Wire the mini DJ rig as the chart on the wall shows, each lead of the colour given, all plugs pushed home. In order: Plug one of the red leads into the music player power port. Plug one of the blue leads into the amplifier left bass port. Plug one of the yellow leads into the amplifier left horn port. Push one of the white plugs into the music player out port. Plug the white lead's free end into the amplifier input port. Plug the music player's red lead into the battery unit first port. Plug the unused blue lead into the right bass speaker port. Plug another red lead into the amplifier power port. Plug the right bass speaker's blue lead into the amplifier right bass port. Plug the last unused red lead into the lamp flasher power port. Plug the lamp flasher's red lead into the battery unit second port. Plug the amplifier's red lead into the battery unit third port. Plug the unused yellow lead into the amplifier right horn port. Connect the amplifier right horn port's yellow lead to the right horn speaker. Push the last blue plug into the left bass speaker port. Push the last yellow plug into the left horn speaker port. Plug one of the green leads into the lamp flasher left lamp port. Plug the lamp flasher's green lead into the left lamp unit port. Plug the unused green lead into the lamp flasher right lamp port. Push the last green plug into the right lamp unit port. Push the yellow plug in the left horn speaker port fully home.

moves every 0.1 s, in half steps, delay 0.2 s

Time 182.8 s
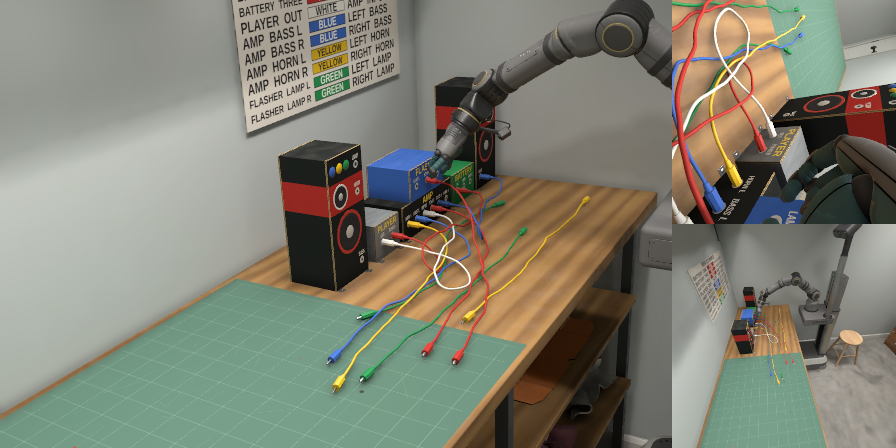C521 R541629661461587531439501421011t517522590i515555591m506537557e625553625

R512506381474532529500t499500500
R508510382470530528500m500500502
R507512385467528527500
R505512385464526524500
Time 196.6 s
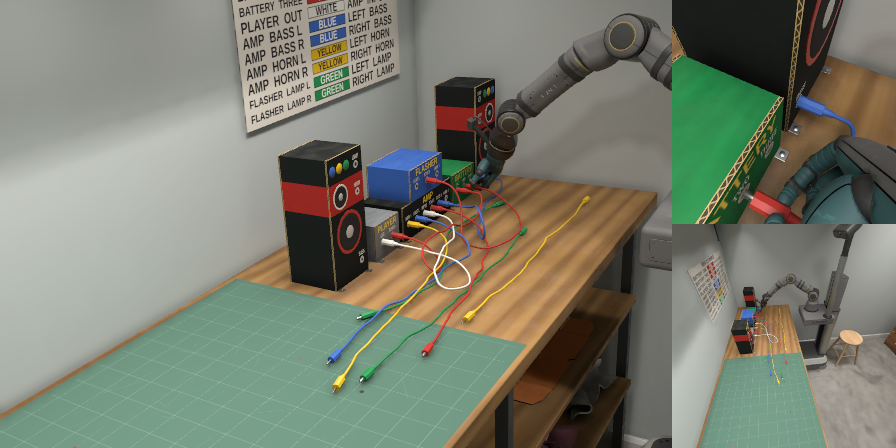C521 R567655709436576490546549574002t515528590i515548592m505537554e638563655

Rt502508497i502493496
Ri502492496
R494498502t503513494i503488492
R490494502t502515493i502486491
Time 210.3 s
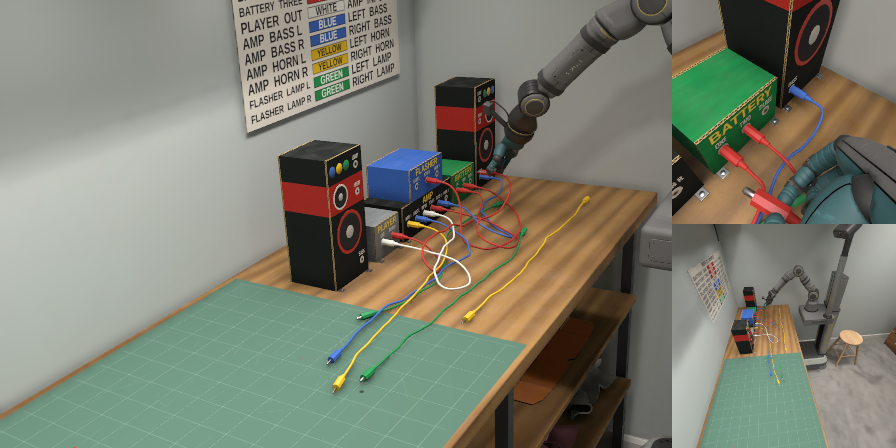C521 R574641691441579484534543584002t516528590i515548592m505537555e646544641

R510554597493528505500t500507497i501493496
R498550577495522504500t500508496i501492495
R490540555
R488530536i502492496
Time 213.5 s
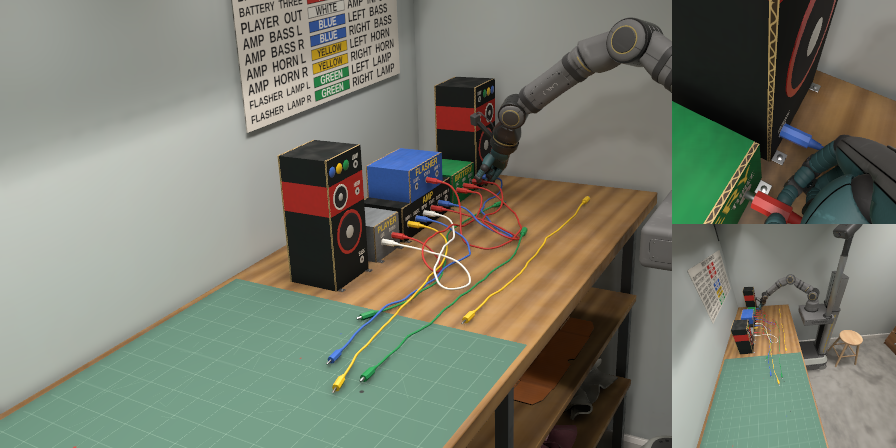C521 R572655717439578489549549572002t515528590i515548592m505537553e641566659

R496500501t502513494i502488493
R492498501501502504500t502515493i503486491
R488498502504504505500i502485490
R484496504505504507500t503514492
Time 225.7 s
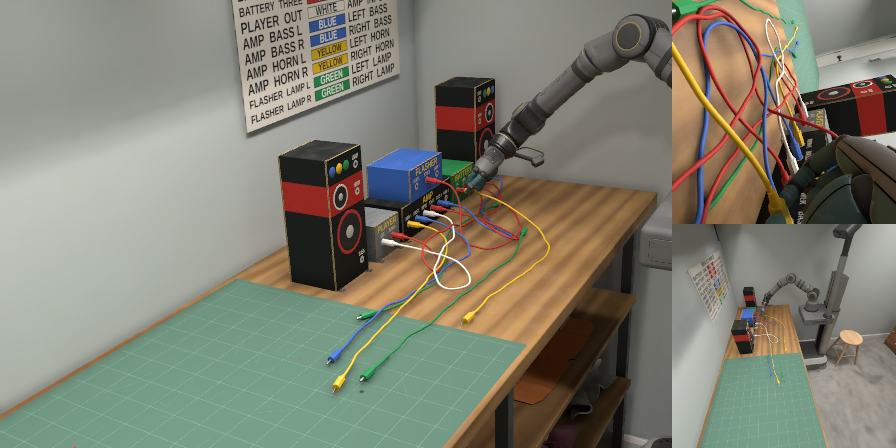C521 R561650686452586515444483419002t515528590i515548592m506538553e643566660

R491508505t501506497i501493496
Rt501504498i501495497
Rt501503499i501496498
Rm500499501
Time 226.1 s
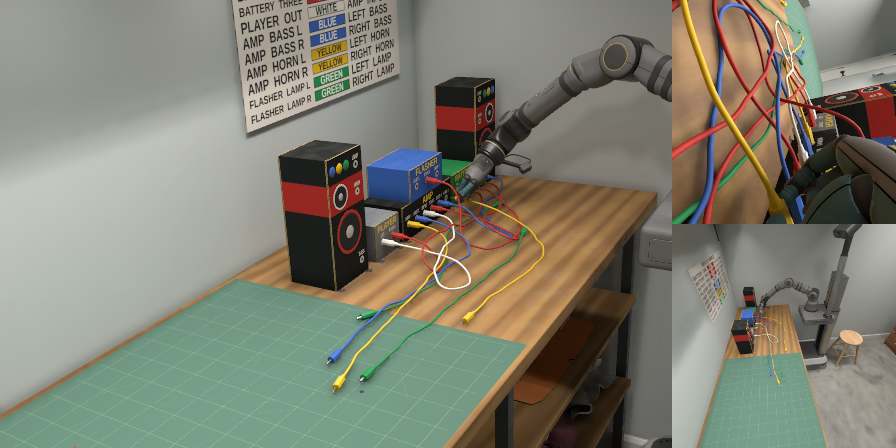C521 R557654687451586512449482416002t514528590i515548592m506538553e639574661

hold
R496498501499502498500
R491500505498504494500
R489500506497504492500
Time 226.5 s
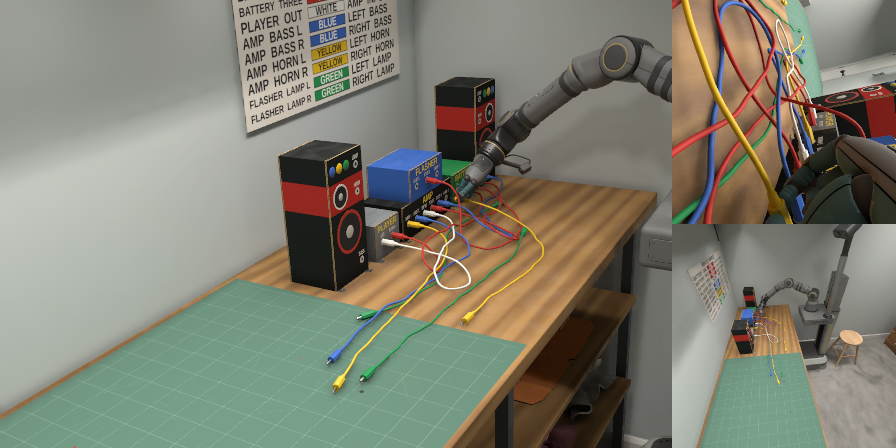C521 R557654688451586512449482416002t515528591i516548592m506537554e639574661

R489500506
R491498505
R491498505
R492500507
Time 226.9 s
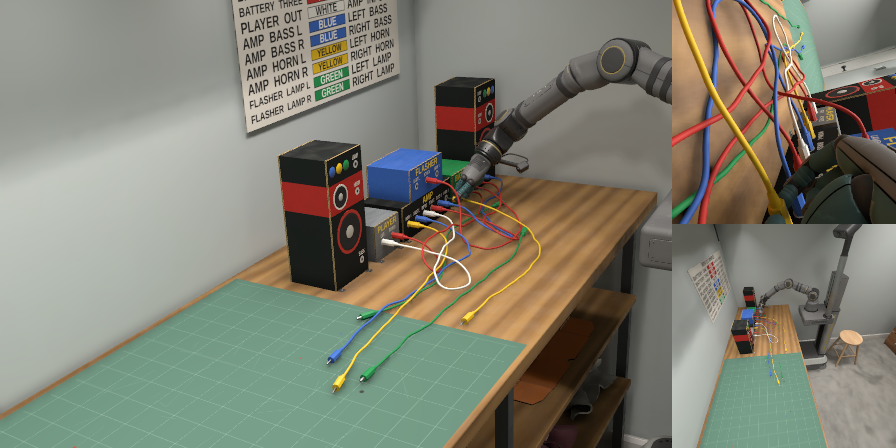C521 R555654688454588512447483417002t515528591i516548592m506537554e637575661

R492500507
R493500505
hold
R496498501
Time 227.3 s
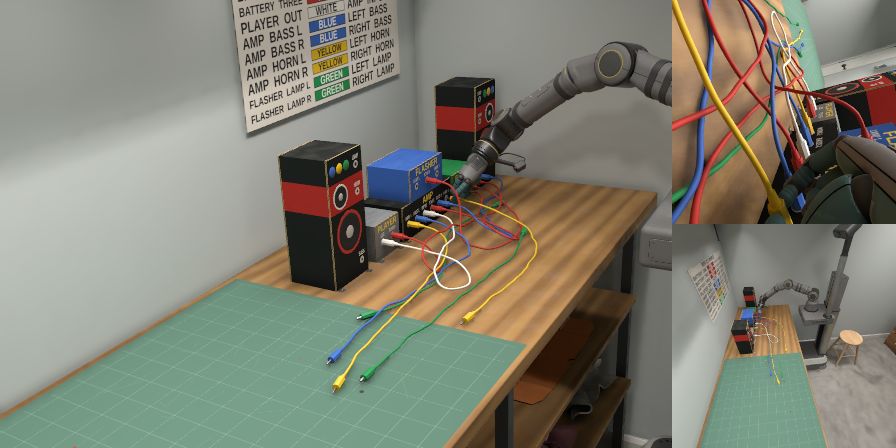C521 R554654689454588512447483417002t515528591i516548592m506537554e636577661

Rt500504498
Rt500505498i501495497
Rt500506497i501494496m500501499
Rt500508496i501492495
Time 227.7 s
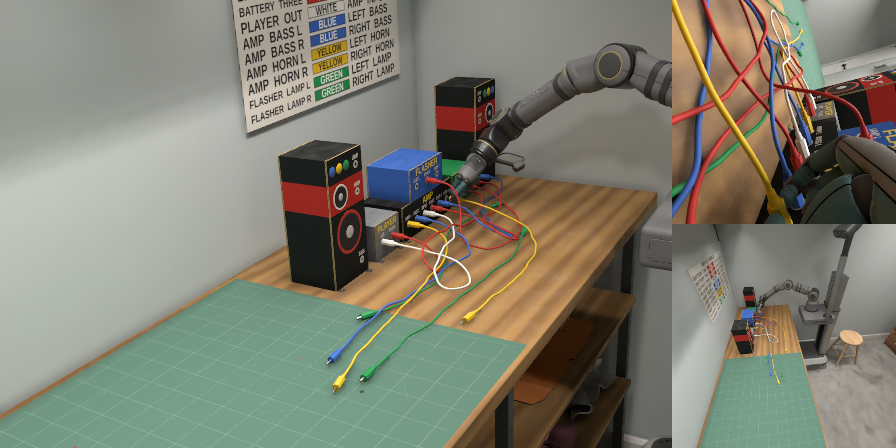C521 R553654689454588512447483417002t515528591i516548592m506537554e636577660

R497500503t501513494i502488493
R496500506t501515492i503486491
R493502509
R491502510t501515492
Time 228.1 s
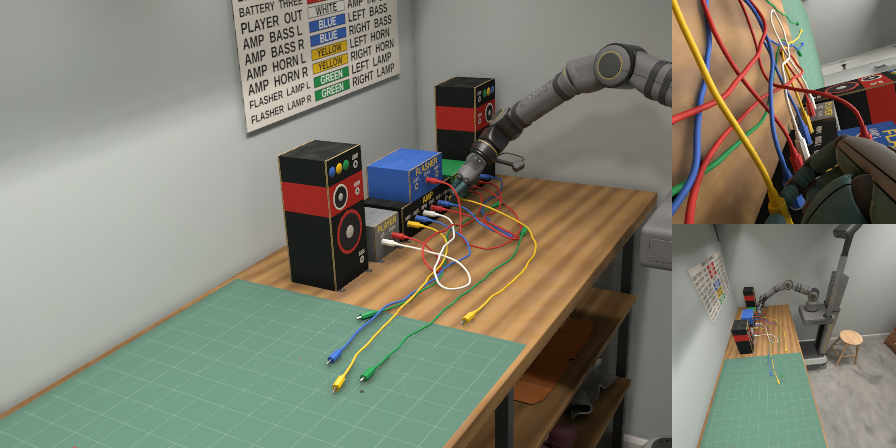C521 R553654689454588512447483417002t515528590i515548591m506538553e636578660

R489500510
R489500510
R487498511
R488500513
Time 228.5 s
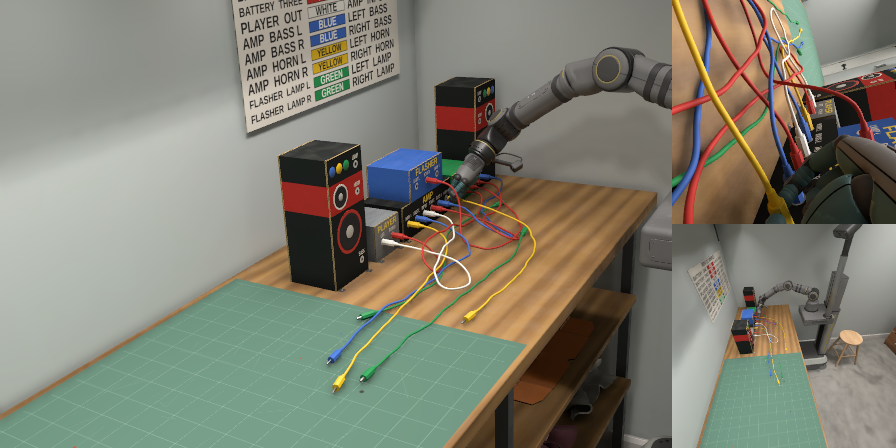C521 R552655690454588511447483417002t515528590i516548591m506538553e635579660

R486498514
R486498514
hold
hold
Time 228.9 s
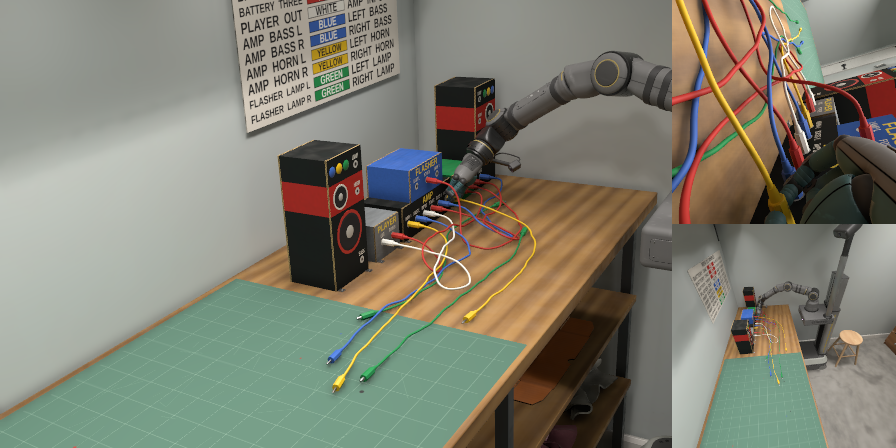C521 R552655691454588511447483417001t516529589i516548591m506538553e634582660

R494498506
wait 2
R498498505t499507497i501492495
R499498503t499500500i500499500
R501500502t500499500i500501500
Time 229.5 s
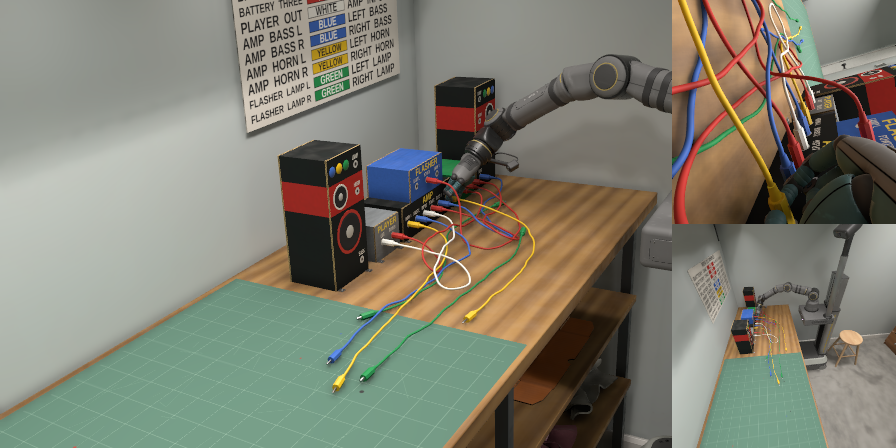C521 R551655692454588511447483417001t517529589i516548592m506538553e633583660

R501498502t500498500i500501500
R504492501t500498500i500502500
R511478496t500498500e513476506
R519462487497502499500i500501500
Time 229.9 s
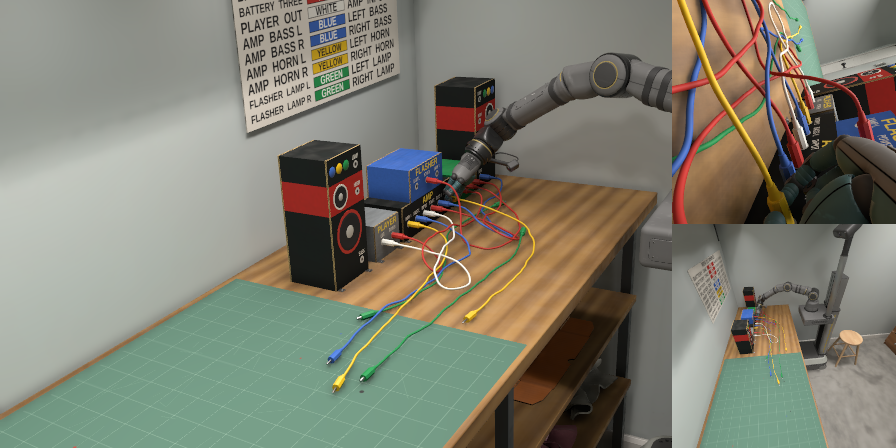C521 R551655692454588512447483417004t516528589i515550592m506538553e634582660

R525446474497508499500i500502499
R527434452496520495500t499498501i499504500m500499504
R528428430495530493500t498497501i499504500m500498506
R527430409491540493500m500498506
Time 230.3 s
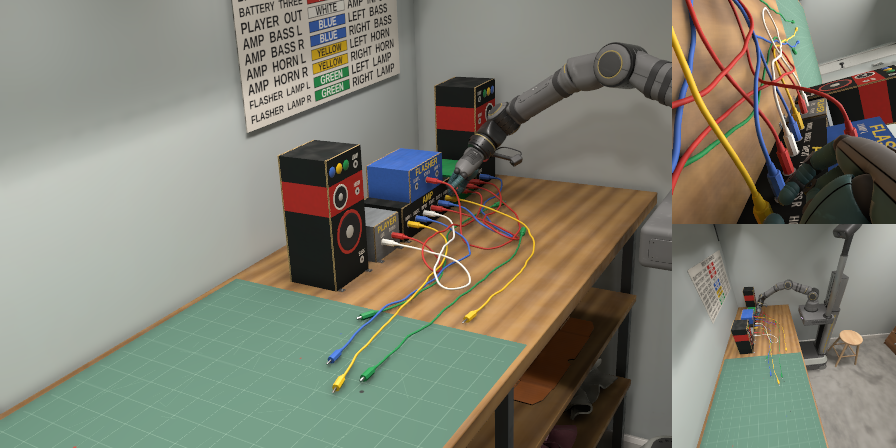C521 R553650690454588512446483418006t516526589i515552592m506538553e637575660

R524436396488544491500m500500505
R521444388484546491500m500500504
R516452381482544492500
R513462378478544493500
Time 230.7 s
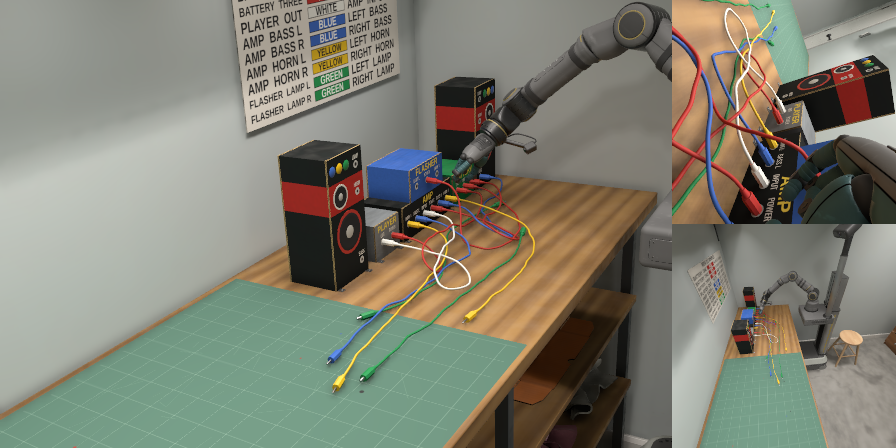C521 R557639678460590517430482431010t515523590i514556592m506536559e644555653

R510470375476542494500e533444439
R505476375473542495500
R503480375470540494500
R503486375470538494500
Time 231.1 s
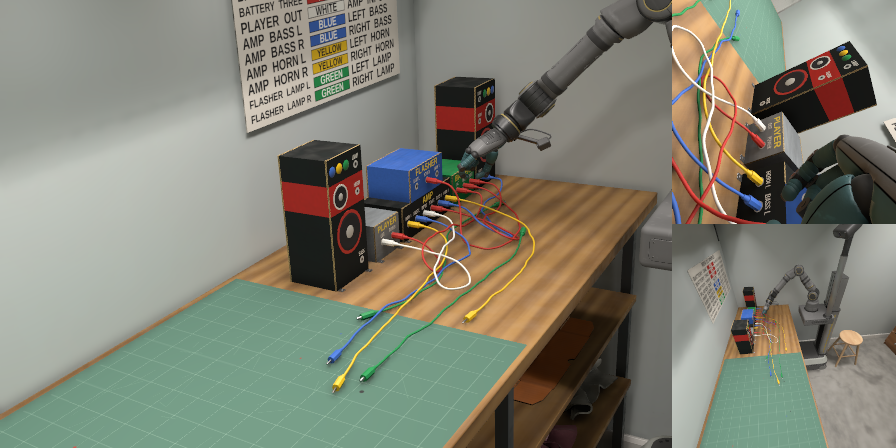C521 R559632659467593516415478452010t514523590i514556592m506536562e649543641

R501492374468538495500
R498498373466536495500
R497502375466536495500
R495506376464536496500
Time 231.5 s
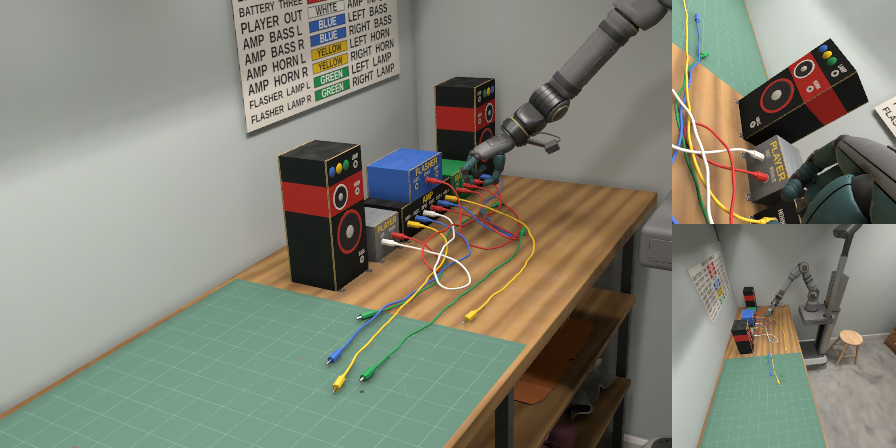C521 R559629639472596508406475475010t514523590i514556592m506536562e652537632

R493510377464536496500
R490514378463536497500
R488518379462536495500
R488524379462536495500
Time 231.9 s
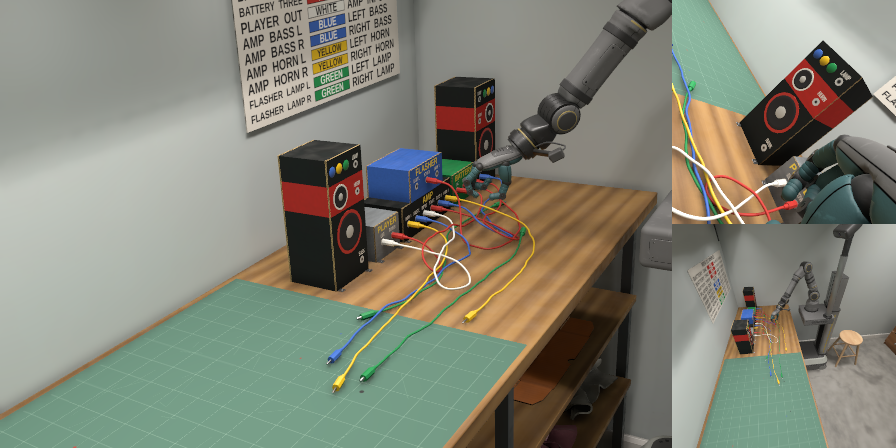C521 R559630618475597495403475499010t514523590i514556592m506536562e649535621

R487530381464536496500
R485538382464536496500
R484546387464536496500
R482556392464536496500
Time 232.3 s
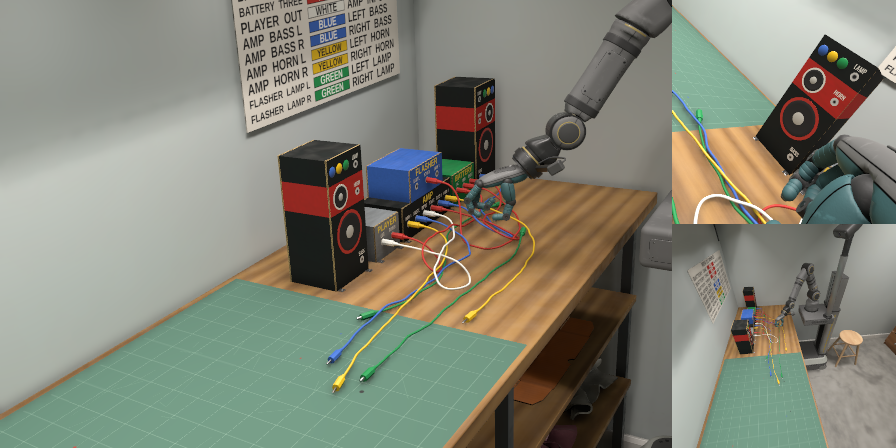C521 R557634598475595480405480522010t514523590i514556592m506536562e644536612

R480562399467534497500
R480566411470532498500
R482564428471530498500
R483558449478526499500
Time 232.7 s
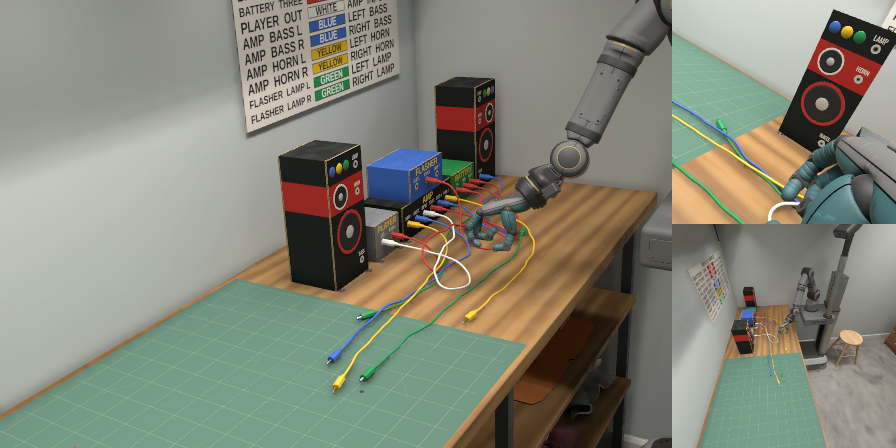C521 R553642580472590467411488543010t514523590i514556592m506536562e635541604

R486548467483520500500
R491532480489512500500
hold
hold
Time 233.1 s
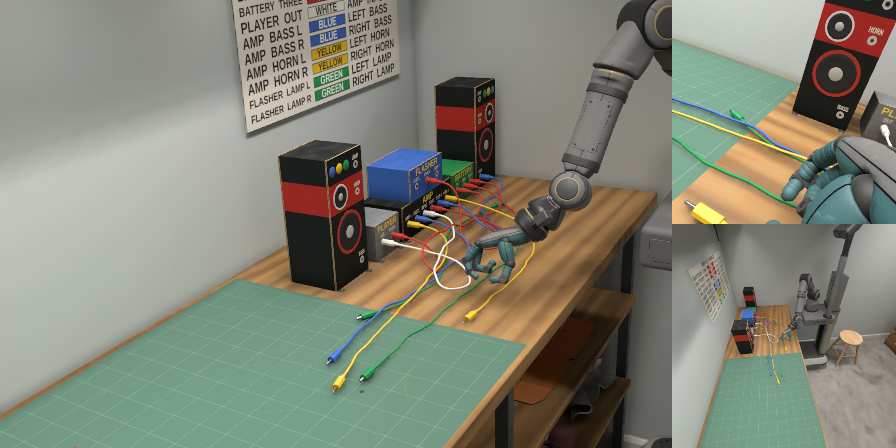C521 R550651570467586460418495557010t514523590i514556592m506536562e626549599

hold
hold
hold
hold
R501498504
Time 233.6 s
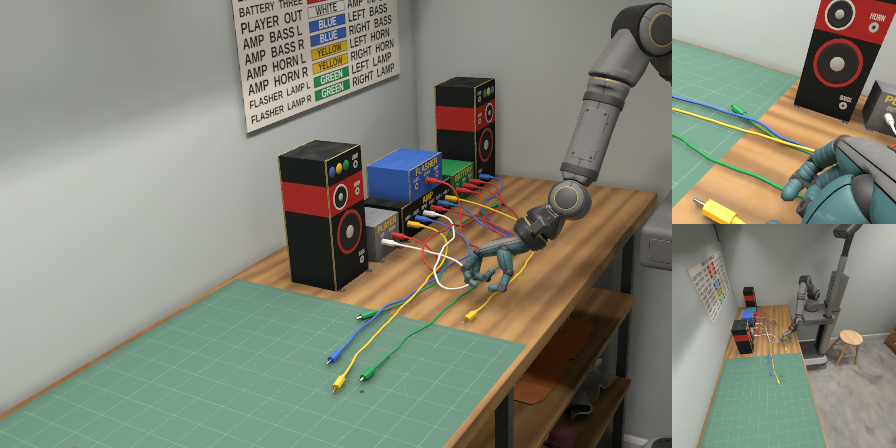C521 R550653568466585459420497559010t514523590i514556592m506536562e624551599

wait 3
R494506494
R488516485
R480526473
R476534468
R476536468500502500500
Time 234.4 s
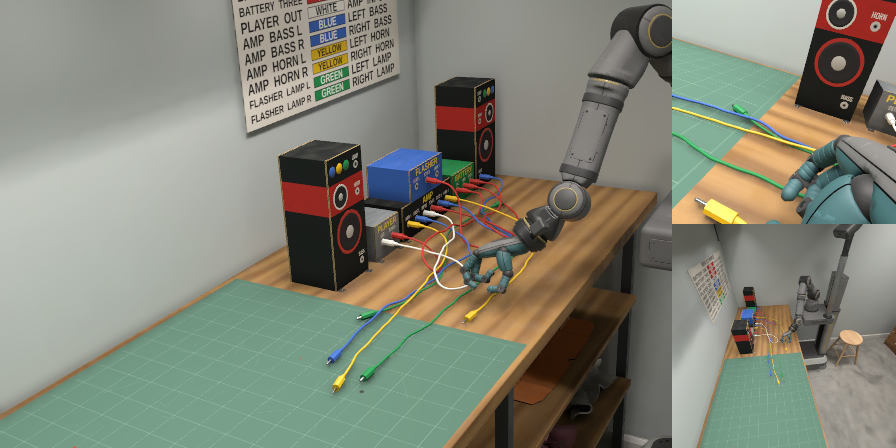C521 R549654568466585459420497559010t514523590i514556592m506536562e624552598

R477536472
R484530478
R489524487
R495516493
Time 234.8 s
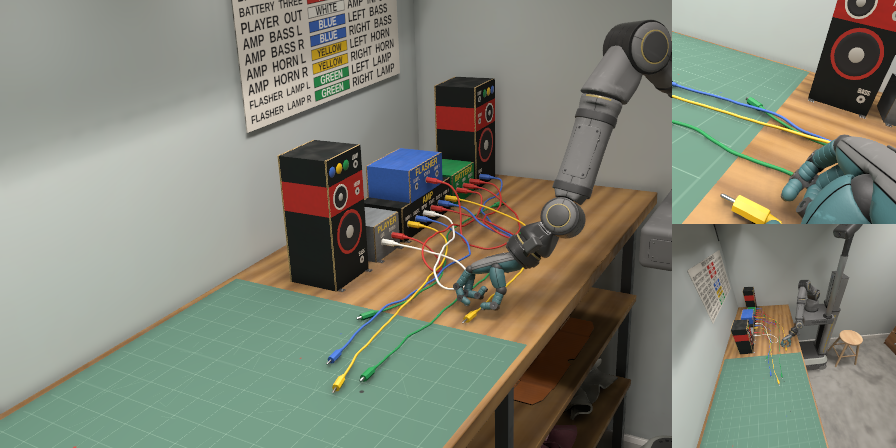C521 R545660563466585459420497560010t514523590i514556592m506536562e620558595

hold
R500504500
hold
Rt500504501i501495500
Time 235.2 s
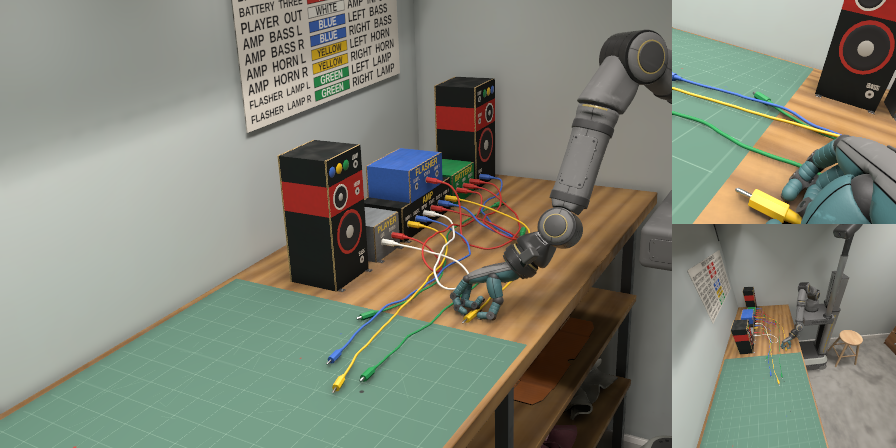C521 R544662561466585460420497560010t515523590i514556592m506536562e618561593

hold
Ri501495500
Ri500495500
Rt499502500i500495500
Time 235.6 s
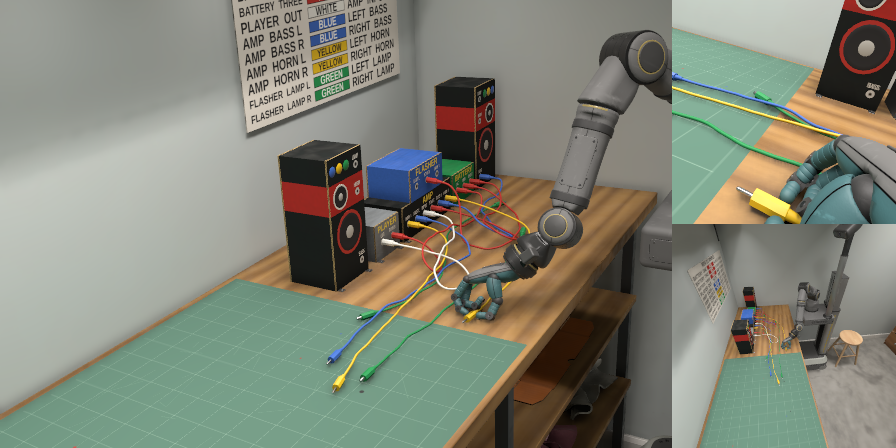C521 R544663561466585459420497560005t515526590i515552592m506536562e618561593

Ri500499500
Rt499500499i500498498
Rt500503498i501496497m500500498
Rt500505497i502493496m500500497
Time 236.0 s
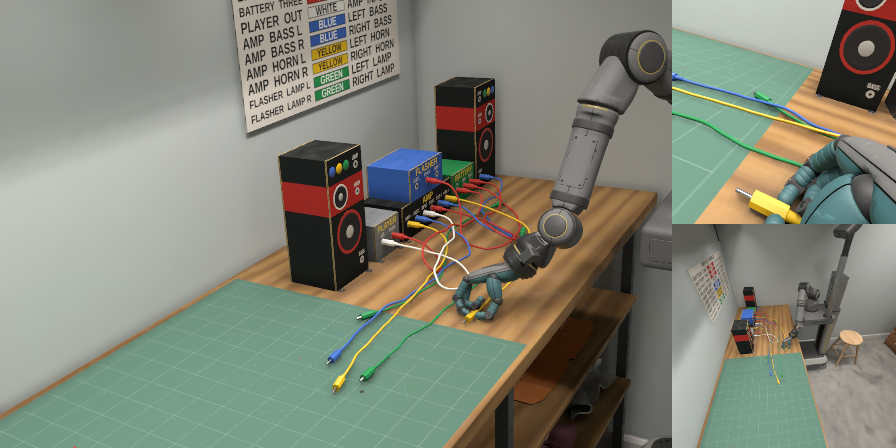C521 R544663561466585459420497560003t515527590i515549592m506536562e618561593

Ri501494497
Rt500507498i501493497m500500497
Rm500500497
R501498502i501494498
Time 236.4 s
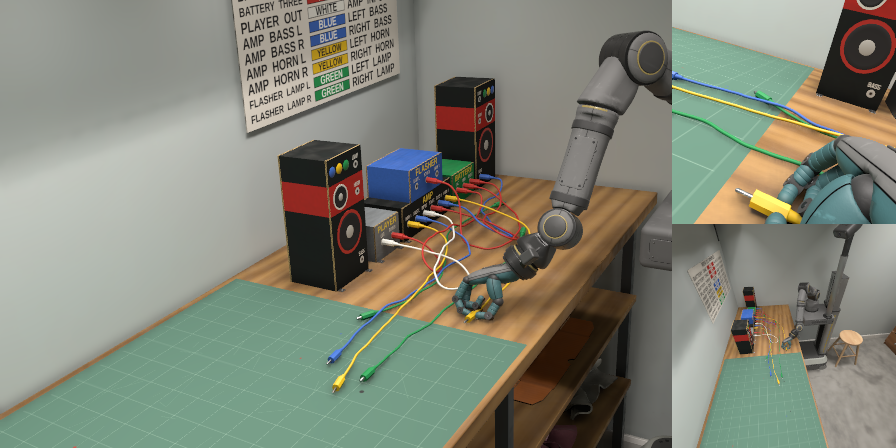C521 R544663560466585459420497560002t516527589i516547591m506536559e618561593

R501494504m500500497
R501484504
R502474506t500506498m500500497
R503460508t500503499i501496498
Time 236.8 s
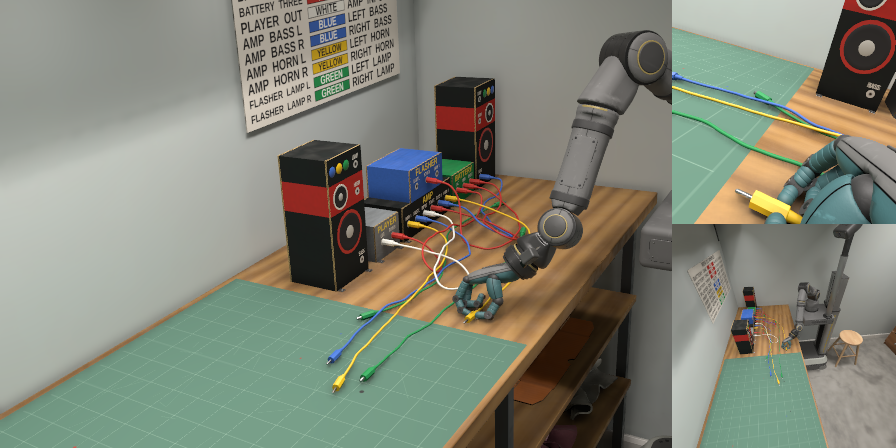C521 R544663561466585460420497560001t515528589i516547591m506536556e618561593

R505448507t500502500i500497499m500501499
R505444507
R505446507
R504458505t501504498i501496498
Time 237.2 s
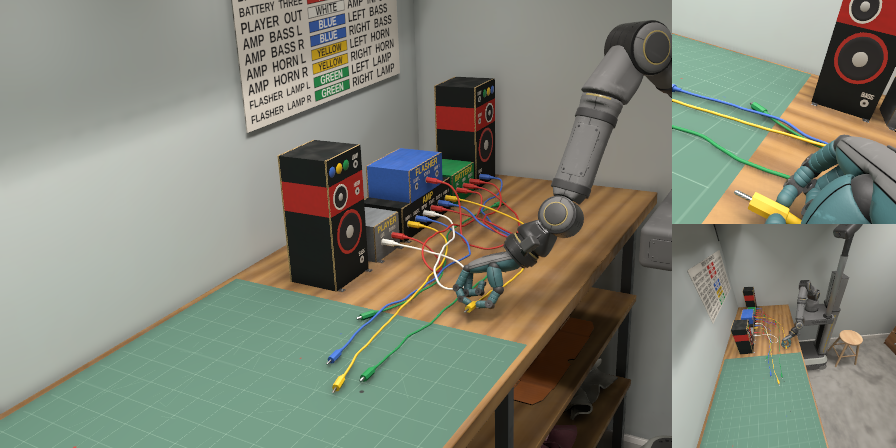C521 R544656561466585459420497560002t515527590i515548592m506537554e620557594

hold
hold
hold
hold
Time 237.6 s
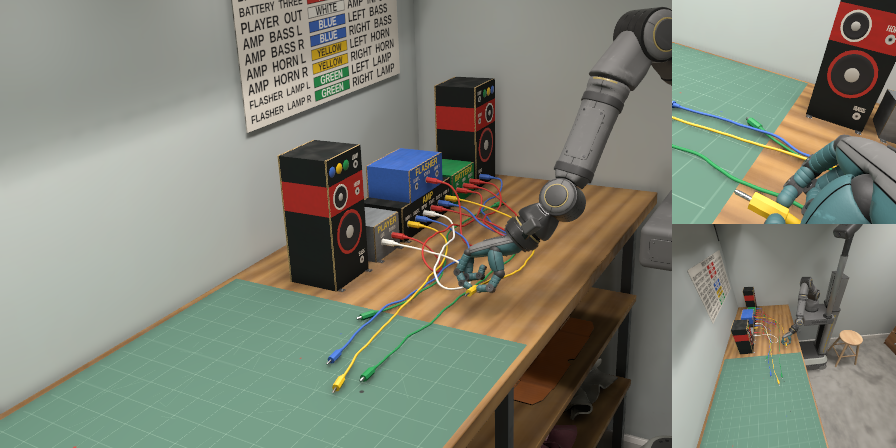C521 R545650562466585459420497560002t515527590i516547592m506537554e624552595

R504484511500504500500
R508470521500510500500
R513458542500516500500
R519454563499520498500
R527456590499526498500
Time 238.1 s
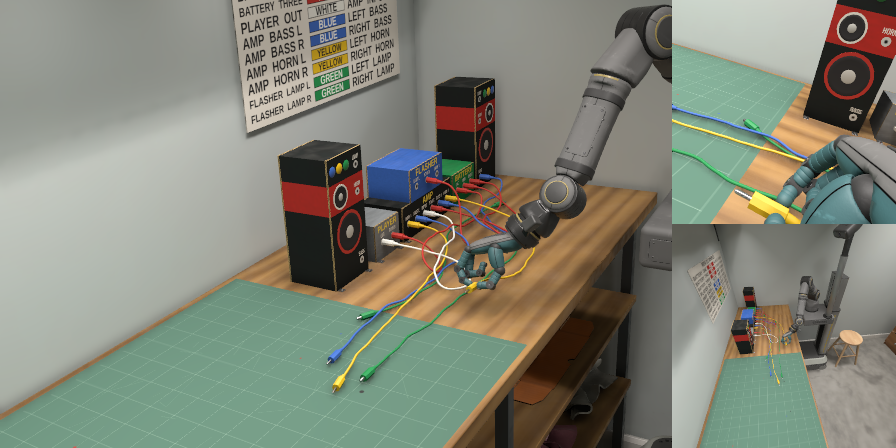C521 R545649563466585460421497561002t516527590i516547592m506537554e626551595

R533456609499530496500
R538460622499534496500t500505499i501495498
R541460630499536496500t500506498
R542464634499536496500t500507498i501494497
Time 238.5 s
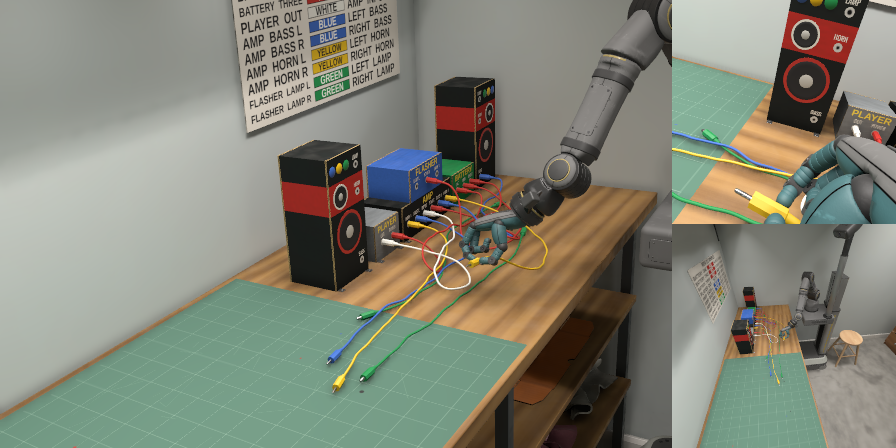C521 R548642575461585464430498571002t516527590i516547592m506537554e632544599

R543466635499536496500t501507497i501493496m500501499
R544468637499536496500t501508497i501492496
R544470637499536496500t501508496
R544472637499538498500
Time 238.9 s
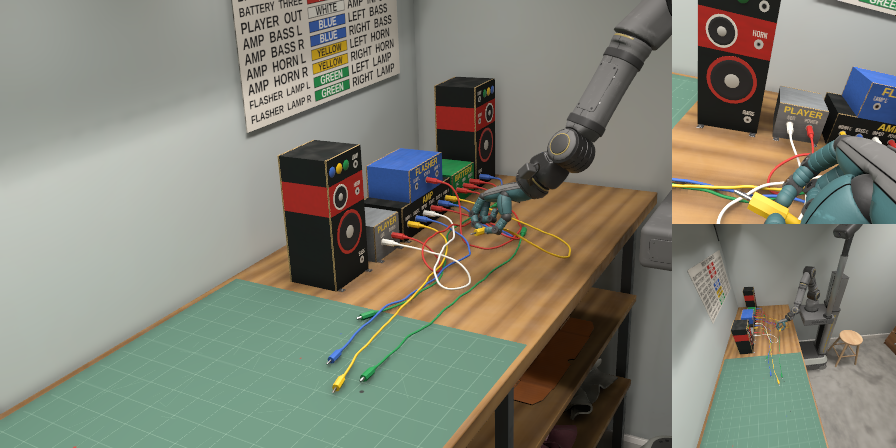C521 R555636595457585471444500583002t515528590i516547592m506537554e640538604

R541472636499538498500
R541474636499538498500t501507497i501493496
R541474636497536497500i501494496
R541476636497536497500t500504498i500496498
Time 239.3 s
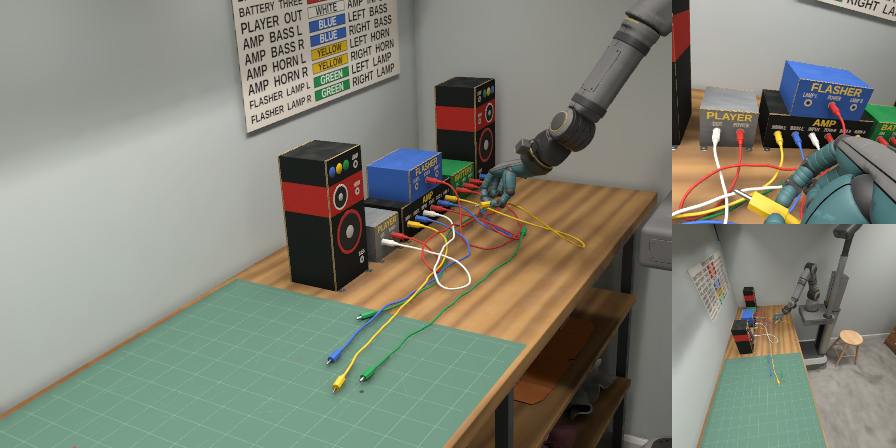C521 R561631617453586480462501593002t515528590i516547592m506538553e648534608

R542476638497536497500m500500501
R542476638499536496500m500499501
R539476637499536498500
R539476637497536499500
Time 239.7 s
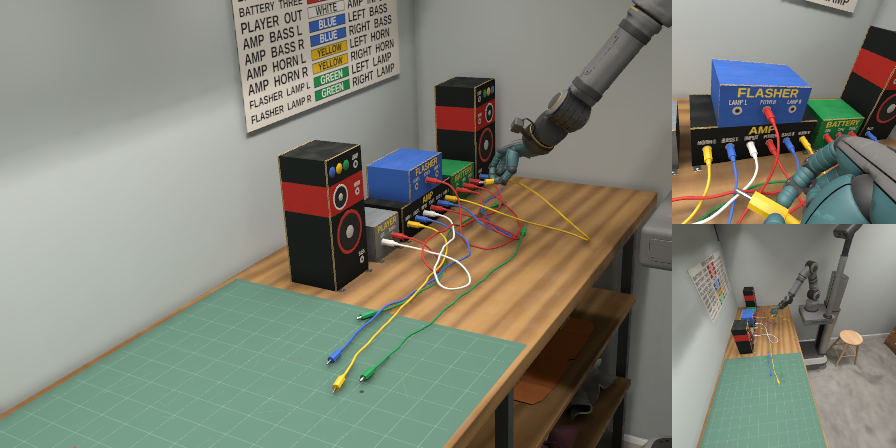C521 R568627639451586488481503598002t515527590i515547592m506538553e653532611

R539478637497538499500
R540478639497538499500
R537478638497536499500
R538480639497536499500
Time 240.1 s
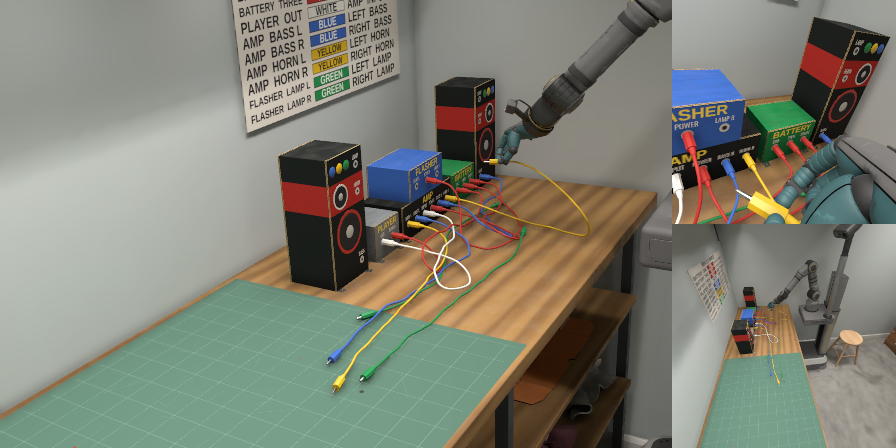C521 R574623661450587497501505600002t515527590i515547592m506537554e655532614

R536480638497536499500
R536482640497538499500
R534482639497536499500
R532486640497536499500t501505498m500500501
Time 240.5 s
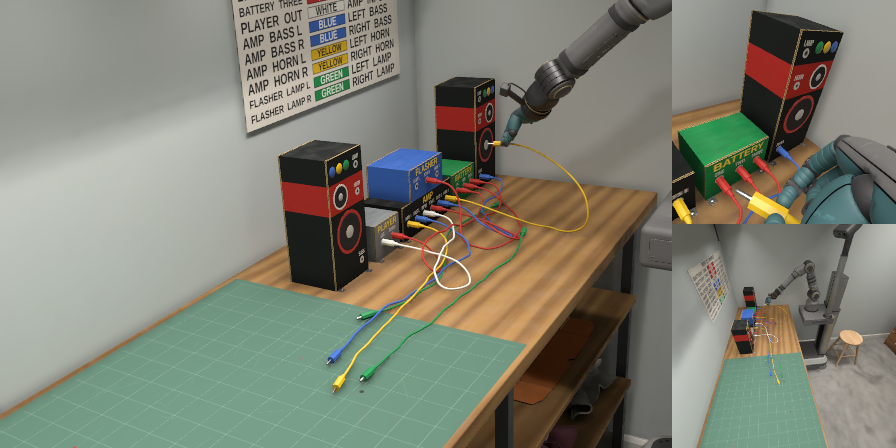C521 R580620683451587505521506598002t515527590i515547592m506537554e652533619

R529488638497536499500
R523494634498534501500t501506497i501494497m500501499
R516498624498532501500t501507497
R504506605498526501500t501508497i502493496e460546555
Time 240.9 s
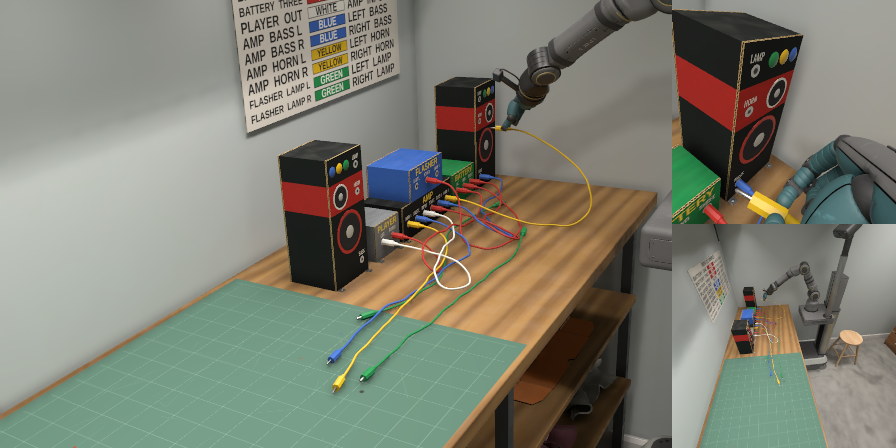C521 R584618702453588512538508592002t515528590i515547592m506537554e647537627

R495512585500518500500t501509496i502492495
R488516560
R484516538501506502500
R488510519501502502500
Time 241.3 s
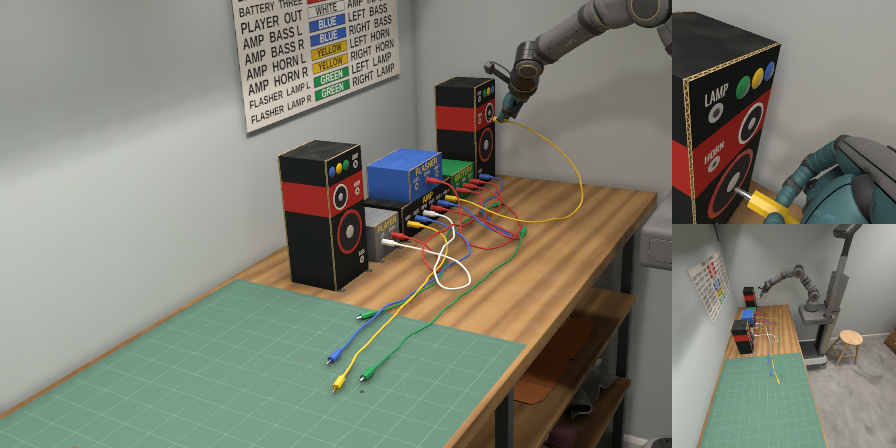C521 R587618723456588519554509584002t516528590i516547592m506538553e641544637

Rt501507497i500493496
Rt500504498i499495497
Ri499496498
Rm500499501
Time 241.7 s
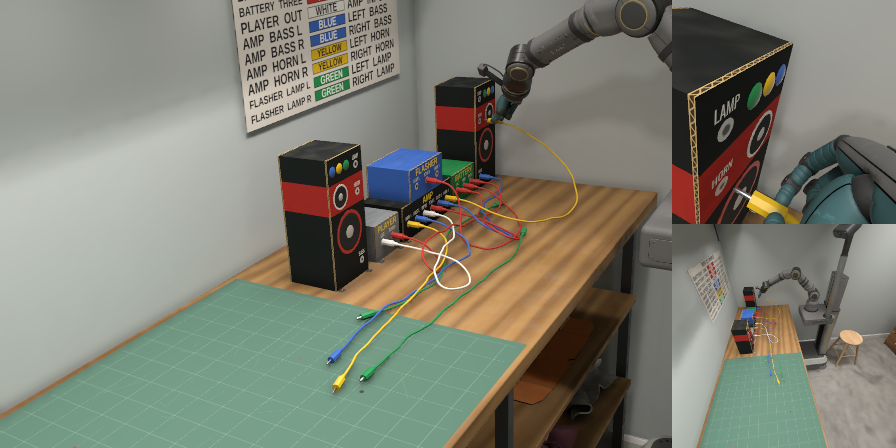C521 R584620728456588520555509583002t516528590i517547592m506538553e639548640

hold
R501500502
hold
R501500502499500498500
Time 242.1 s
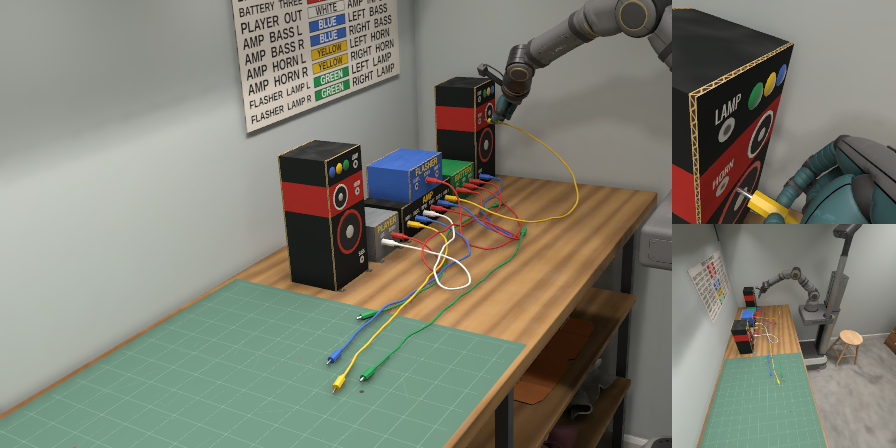C521 R584620728456588520555509583002t516528590i515547592m506537554e639548640

R495500504497496492500
R491500505494492489500
R489500506494492489500
R491498505
R493500505
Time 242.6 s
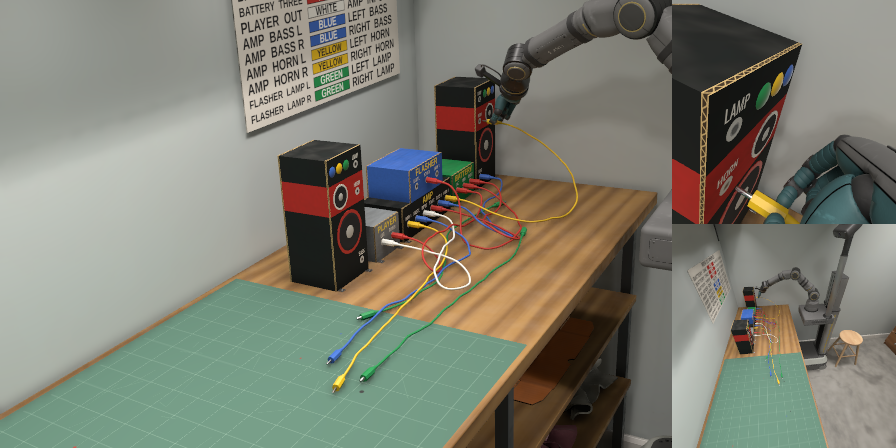C521 R584621729459589517554508584002t516528590i515547592m506537554e638549641

R494498506
R492500507
R491498505
R493500505
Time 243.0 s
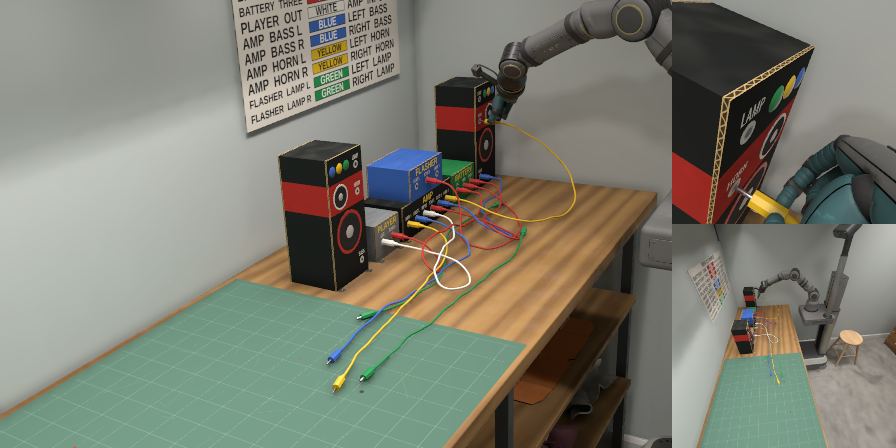C521 R583621729460590516553509585002t516528590i515547592m506537554e638550643

hold
hold
Rm500500501
Rt501505498i501495497m500501500
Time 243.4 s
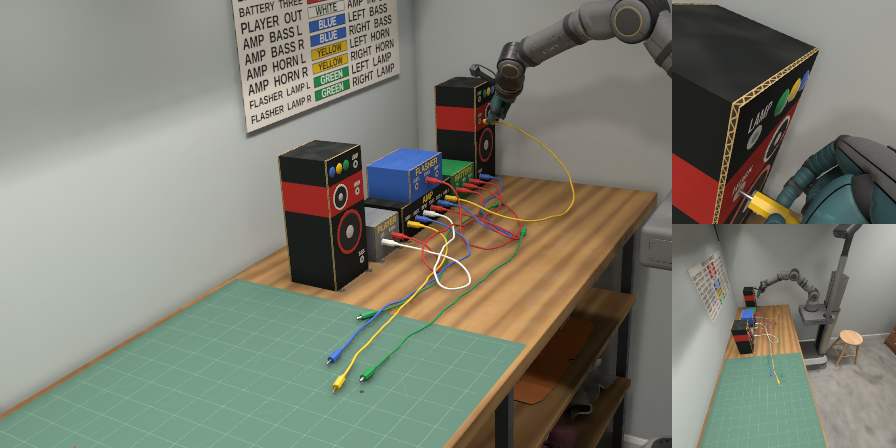C521 R582621730460591516553508585002t515528590i515547592m506537554e637551643

Rt501506498i501494497
R496498499501500502500t502510496i502491495
R491498499502500506500t502514492i503487491
R487498500505500507500t502516492i503485490m500500499
R486500503505500509500t503516491
R484500504505500507500
